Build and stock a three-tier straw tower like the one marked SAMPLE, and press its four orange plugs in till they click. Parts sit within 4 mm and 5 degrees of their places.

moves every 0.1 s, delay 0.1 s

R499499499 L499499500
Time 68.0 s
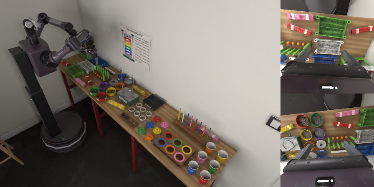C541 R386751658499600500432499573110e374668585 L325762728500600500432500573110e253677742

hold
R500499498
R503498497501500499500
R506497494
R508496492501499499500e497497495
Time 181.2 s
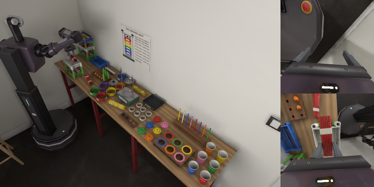C541 R313771711500600500423500436035e359686655 L165928668500600500403500523110e161783675

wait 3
R498505507
R496511516
R495518525e489496528
R494522529
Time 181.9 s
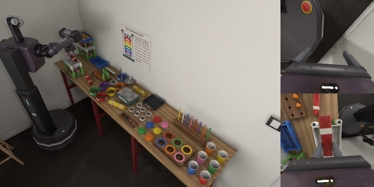C541 R313773714500600500423500436035e357685658 L165928668500600500403500523110e161783675

R495522522
R497521512
R500523505
R501525502
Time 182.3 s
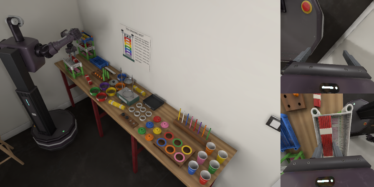C541 R311783724500600499423500436035e353686669 L165928668500600500403500523110e161783675

R501520500
R501513500
R501506500
hold
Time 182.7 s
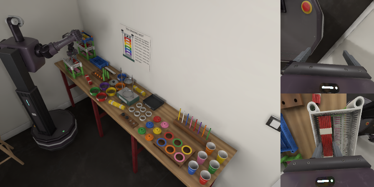C541 R311792725500600500423500436035e353691672 L165928668500600500403500523110e161783675

hold
R499499499500500500503
hold
hold
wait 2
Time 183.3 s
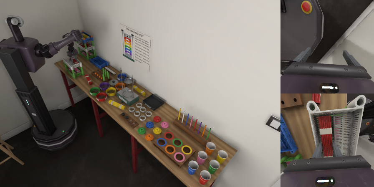C541 R311792725500600500423500436035e353691673 L165928668500600500403500523110e161783675

hold
hold
R500492499
R501483499501499500500e499490495
R504474498501496500500
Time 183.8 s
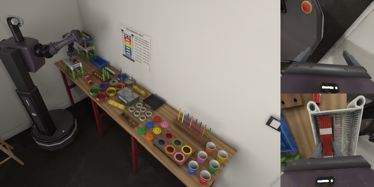C541 R311791725500600500423500436038e353690672 L165928668500600500403500523110e161783675

R509470496500492500500
R513473496500488500500
R515480496500487500508
R511487497499491499500
